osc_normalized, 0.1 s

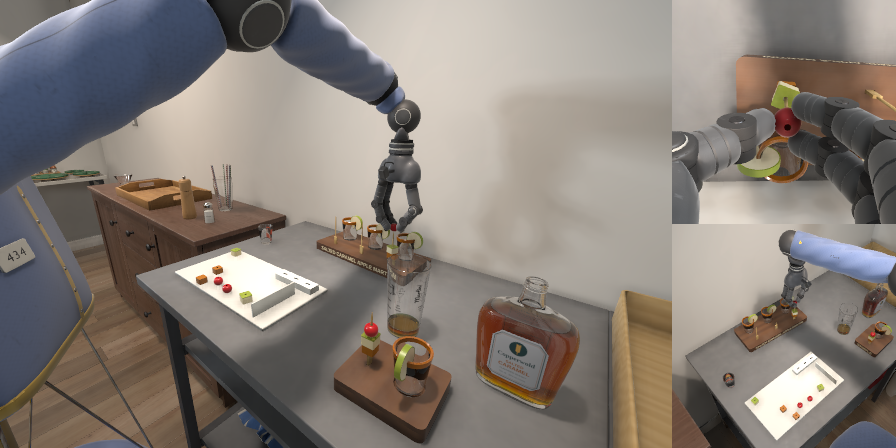R 926 -28 147, -1 0 -100, -45 89 1, 10, tips 0 -18 176, 15 15 178, -15 14 178. Base. Camera 529 -701 401, 31 90 -32, 95 -32 1

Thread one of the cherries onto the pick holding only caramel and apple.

[-0.002, 0.000, -0.034, 0.000, 0.000, 0.000, 1.00, 0.000, 0.000, 0.000, 0.000, 0.000, 0.000, 0.000, 0.000, 0.000, 0.000, 0.000, 0.000]
